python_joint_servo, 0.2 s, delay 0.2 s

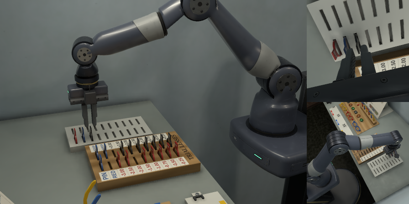R joints 16 54 54 0 72 -101, 626 -161 77, 0 0 -100, -100 9 0, 13. Torso joints 456. Camera 872 857 609, -37 -83 -41, -91 41 0
arm.servo_j([0.278, 0.938, 0.938, 0.002, 1.264, -1.762])
arm.gripper.move(0.013)
torso.move(0.456)

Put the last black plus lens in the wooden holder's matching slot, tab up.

arm.servo_j([0.275, 0.940, 0.946, 0.002, 1.250, -1.754])
